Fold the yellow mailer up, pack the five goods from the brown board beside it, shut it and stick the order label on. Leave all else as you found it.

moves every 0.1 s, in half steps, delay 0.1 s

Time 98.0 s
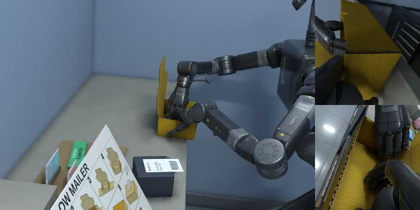C521 R540665636502600505465505406049t515516625i522581626m504578625r488578621l473580609e596623715 L527663601433573511491506401024t515473624i521435626m504435626r488434622l473432609e598636508

R506496499499538502500 L504496501t500497500i500505500m500505500r500505500l500505500
R507506498499536502500 Lt500497500
R504518498499534502500i500499500 Lt500496499i500503499m500503499r500507500l500506500
R488522498500524500500 L487500500t501489496i500505497m500503498
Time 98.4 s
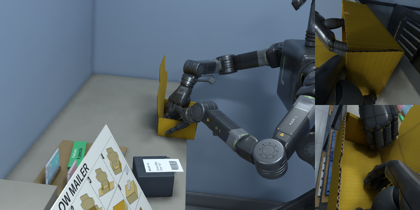C521 R540664636502600503442504419047t515516625i521578625m504578625r488578621l473580609e598623717 L527662601432572512490507401009t515466624i521442626m504442626r488441622l473440609e598636508

R464514500500512500500 L462500500t501485494i500506497m500504497r500503499l500504500
R443512503 L440498501t501486495i500504498m500503498r500504498l500501500
R435512504i500503501 L433498500t501485495i500504499l500502499
R432512504 L433498500
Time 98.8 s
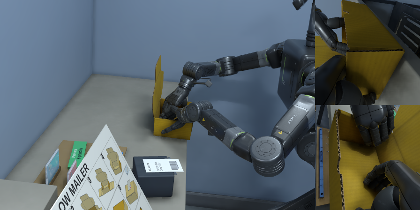C521 R534666636502600501433502425046t515516625i521576625m504577625r488578621l473580609e596624715 L521663601431572512490506401006t516465624i521445624m504444624r487443622l473443610e595635511

R433512503m500501501 L434498498m501503499
R436512502i499504500 L436498500502498501500i499505498
R436512502504498498500 L436498500t501485494l501501500
R435512504i499505500 L435498501m500503499
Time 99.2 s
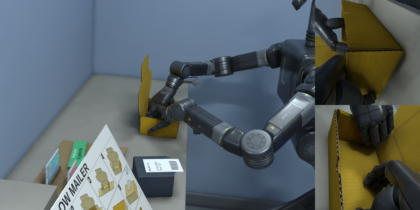C521 R521666636502600501433502425046t515516625i521576625m504578625r488578621l473580609e590623708 L507663601431572512490506401006t516465624i521445624m504444625r487443622l472443609e589633516

R435512504 L435498501r501504498
R436512502 L436498500500498500500t501485495
R436512502i500504501 L436498500i500504499l500502499
R436512502503498500500 L436498500
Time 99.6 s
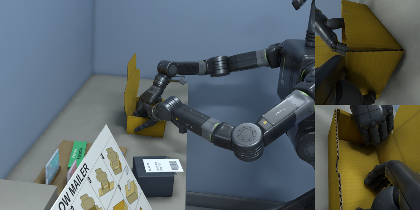C521 R507666636502600502434502425046t515516625i521577625m504577625r488578621l473580609e584620698 L494663601431572511490506401005t516465623i520445624m504444625r487443622l473442610e583631524

R436512502 L436498500502498501500
R451512504 L450498501l500501500
R475512503 L473498501
hold
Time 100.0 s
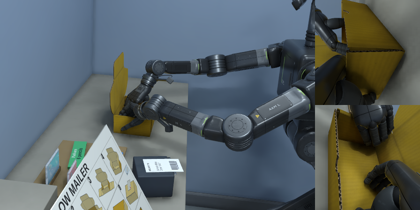C521 R494666636502600501435502424047t515516625i521578625m504577625r488578621l473580609e578616685 L482663601431572511491507401006t515465624i521445624m504444625r487443622l473442609e577628534

Rm500502501 Ll500502499
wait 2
Rm500503500 Lm500502500
L503496500
Ri500503500 L504496501
Lt501485495
